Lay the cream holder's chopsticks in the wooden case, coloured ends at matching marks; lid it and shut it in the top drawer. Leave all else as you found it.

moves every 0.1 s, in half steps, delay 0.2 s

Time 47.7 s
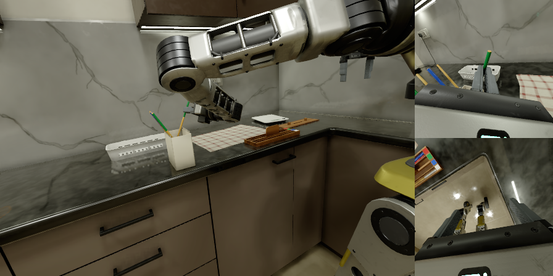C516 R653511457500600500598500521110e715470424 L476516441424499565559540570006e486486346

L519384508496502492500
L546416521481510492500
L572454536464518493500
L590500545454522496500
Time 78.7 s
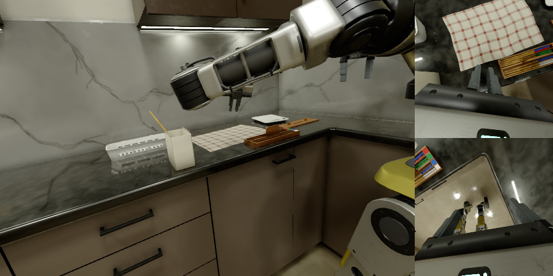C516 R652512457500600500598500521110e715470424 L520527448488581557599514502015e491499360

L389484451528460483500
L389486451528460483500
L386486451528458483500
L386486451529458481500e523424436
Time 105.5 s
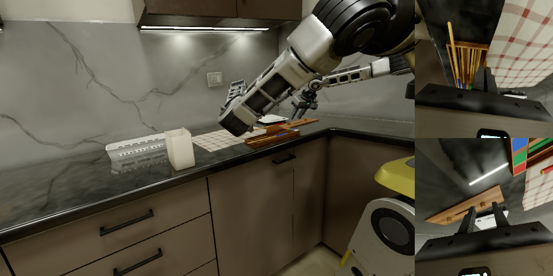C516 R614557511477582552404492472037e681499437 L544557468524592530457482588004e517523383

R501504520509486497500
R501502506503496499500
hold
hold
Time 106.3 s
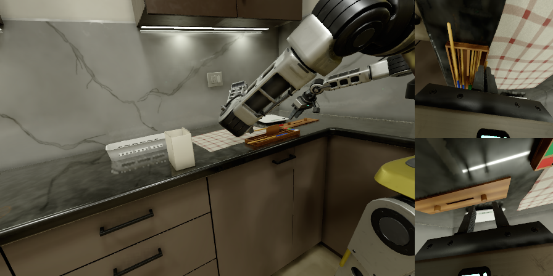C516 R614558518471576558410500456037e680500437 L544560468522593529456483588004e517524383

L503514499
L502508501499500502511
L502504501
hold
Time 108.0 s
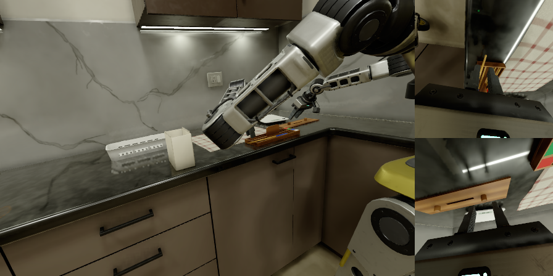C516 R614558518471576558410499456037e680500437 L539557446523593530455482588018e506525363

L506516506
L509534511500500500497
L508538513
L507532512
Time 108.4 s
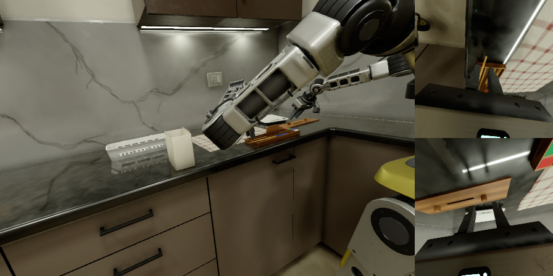C516 R614558518472576558410499456037e680500437 L540559447523593530455483588018e507526364

L504522508
L502512504
hold
hold
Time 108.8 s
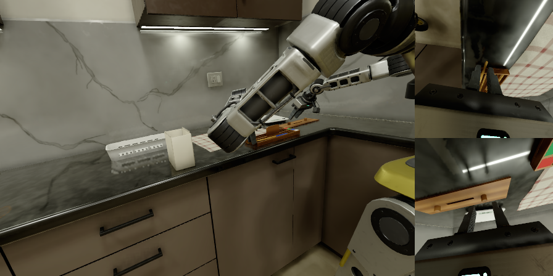C516 R614558518472576558410499456037e680500437 L541565449523593530455483588015e509528364

L500500500501500498485
hold
L500500500500500500500
hold
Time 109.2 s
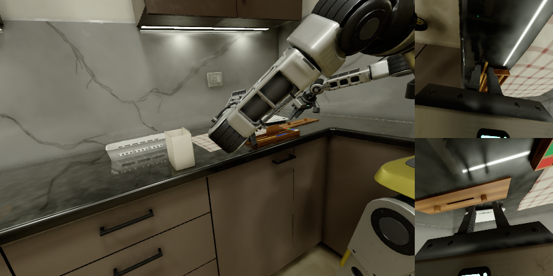C516 R614558518471576558410499456037e680500437 L542566449523592530455483588007e509528364

L503498502
L514480514
L526464529
L534470539
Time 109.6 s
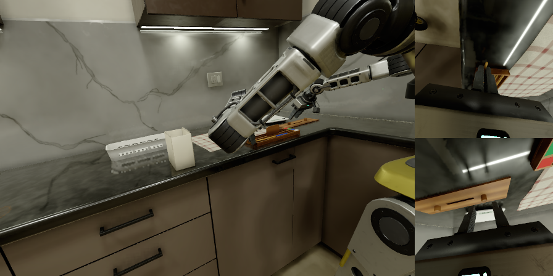C516 R614558518471576558410499456037e680500437 L542566449524592530455483588004e509528364

L536486540
L522494524
L507498507
hold
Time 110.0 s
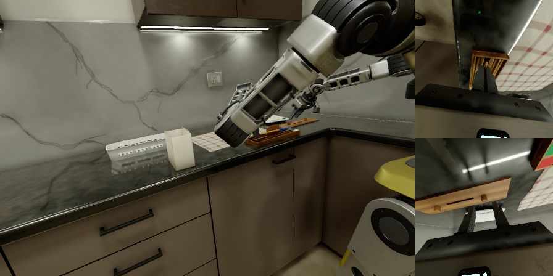C516 R615558518472576558410499456037e680500437 L549560457523592530455483588004e514528374

hold
L501514506497500505500
L505524511496500509500
L506520509
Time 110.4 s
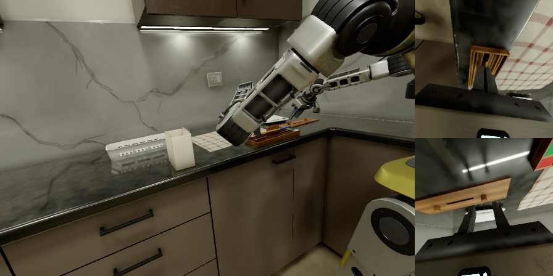C516 R614558518471576558410499456037e680500437 L549560458523592530455483588004e515528375

L502512504498500503511
L502506501
L502502501500500500500
hold
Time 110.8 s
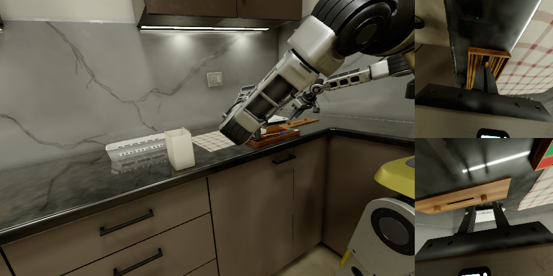C516 R614558518472576558410499456037e680500437 L550564459519594528456483588005e517528378

hold
hold
L485470483500498500508
L468442465502498501536
L449442440e445478449
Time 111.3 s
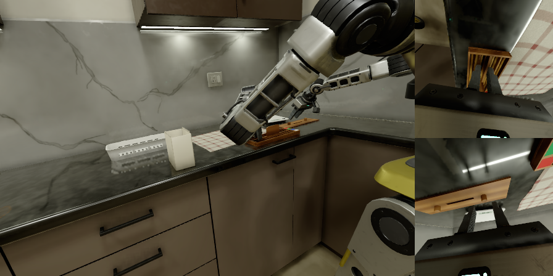C516 R614558518471576558410499456037e680500437 L550564460519594528456483588015e517528378

L433458417500498500520e434474423
L423470406
L423480403500500500509
L421484402
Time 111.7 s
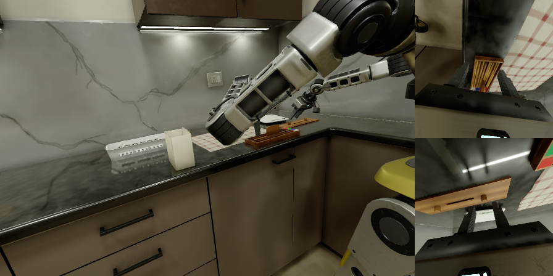C516 R614558518471576558410499456037e680500437 L538552444518594529455481587070e503522361

L424486404498500499500
L441490425
L458492448498502499500
L465494458e482430447
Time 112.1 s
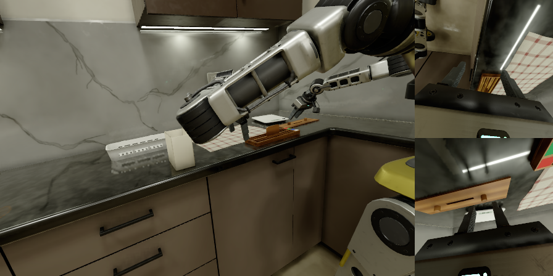C516 R614558518471576558410499456037e680500437 L522549425518594530454481587079e494512341

L468494457e494456451
L466494454498502499500e511504450
L459494449e525538447
L465494458e524536461
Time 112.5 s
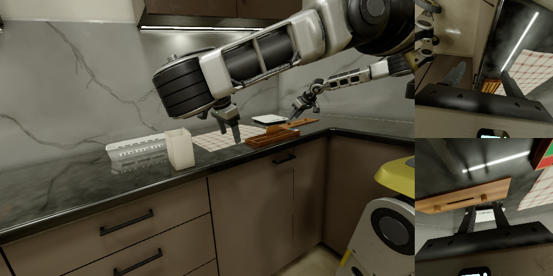C516 R615558518471576558410499456037e680500437 L514547415519594529455482588079e490499328

L483498479
hold
hold
hold
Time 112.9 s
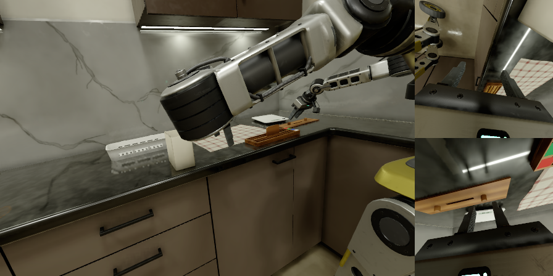C516 R614558518471576558410499456037e680500437 L508546407520594529456483588079e494505320

R492516512
R487534523501498498494
R486538524
R487530523500500500495
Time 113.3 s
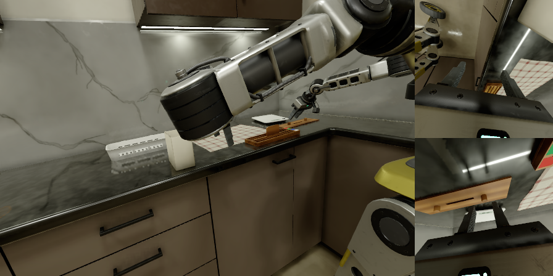C516 R613560520471576558410500456033e675502437 L508546407519594528456483588079e494505320

R492522516
R496514509500500500474
hold
hold
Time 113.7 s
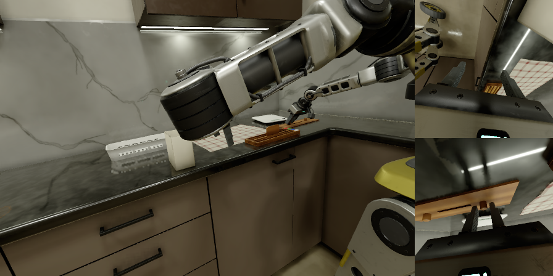C516 R611567524471577558410500456015e667504436 L508546407519594528456483588079e494505320

R500502500
R498496499
R491470492499502497500
R482440481501502496500
R464424460502502497500
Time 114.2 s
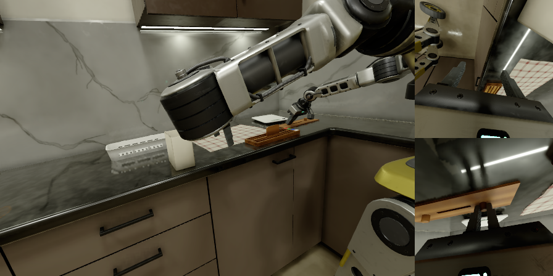C516 R611567524471577558410500456014e667504436 L508546407519594528456483588079e494505320

R449426443502502497500
R435434431502502494500
R427444425
R422456422502500497500e471474505
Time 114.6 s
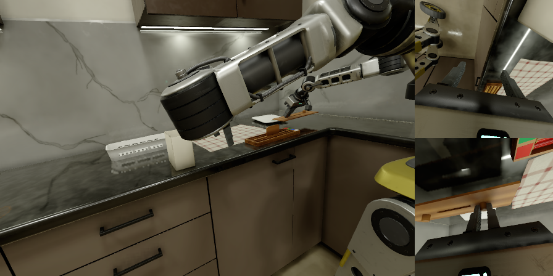C516 R604552516475577559410503457014e672497438 L508546407519594528456483588079e494505320

R421466419
R420476418499498497500
R418490417499496497500
R418502417
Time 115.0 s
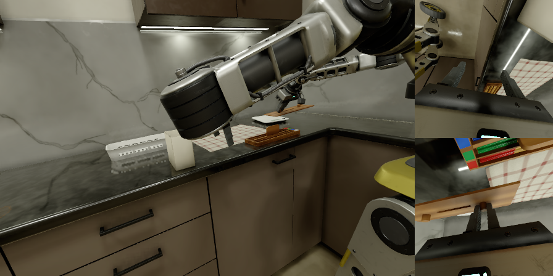C516 R587542499477576560409506458014e666492439 L508546407519594528456483588079e494505320

R418514417500498500500
R419528420500496500500
R425538424501496498500
R442538440
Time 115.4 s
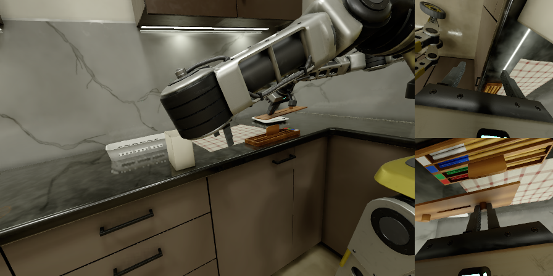C516 R567542478477577560410507456014e649494436 L508546407519594528456483588079e494505320

R458532458502498501500
R480518480
R494506494500498500500
R500498500
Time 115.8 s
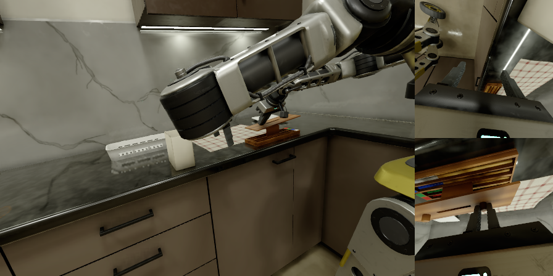C516 R555550467476576560411507455014e640498432 L508546407519594528456483588079e494505320

hold
hold
hold
R502500501
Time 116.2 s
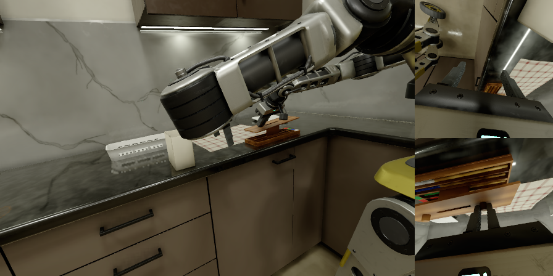C516 R555550466475576560412507454014e640498432 L508546407519594528456483588079e494505320

R503504499
R501508498500502500500
R501510498
R501510498
R500510500499500502500
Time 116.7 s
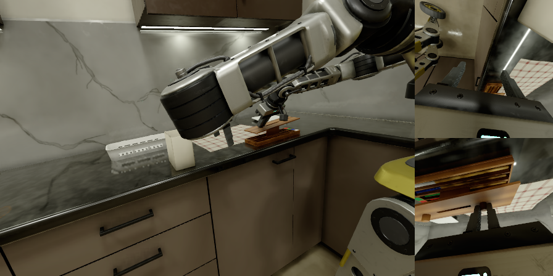C516 R555552466476576560411507455014e640499432 L508546407519594528456483588079e494505320

R500512500498500503500
R500500500500500500500
R500498500499500497500
hold
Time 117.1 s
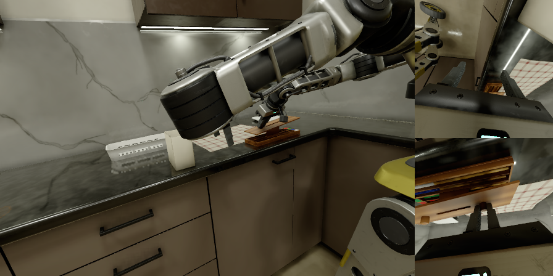C516 R555552466475576560411507454014e640499431 L508546407519594528456483588079e494505320

hold
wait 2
R502496497
R503492495500498500500
hold
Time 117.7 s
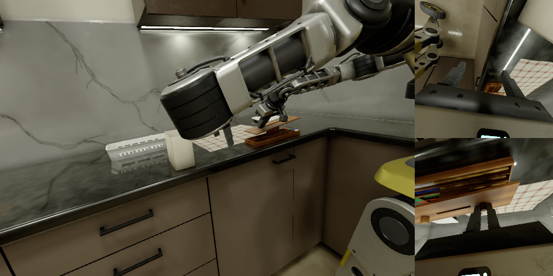C516 R555552466476576560411507454014e640499431 L508546407519594528456483588079e494505320

hold
hold
R500500500499500502500
R500500500497500505500
